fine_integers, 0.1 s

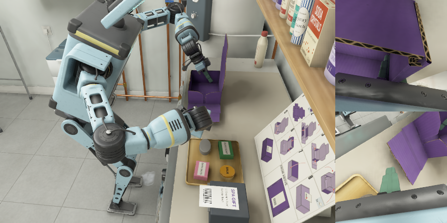R 492 -251 905, 2 68 -74, 32 69 65, 0. L 542 160 888, 54 -9 -83, 3 100 -9, 9. Base. Camera 473 -1098 1631, -11 79 -61, 99 11 -3
49180,-25144,90501,-4724,-27977,-10960,0,54186,16026,88798,68,25624,-1229,883,0,0,0

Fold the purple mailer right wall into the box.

49155,-25153,90305,-4757,-28009,-10938,0,54212,16040,88774,71,25549,-1255,455,-10,4,-1
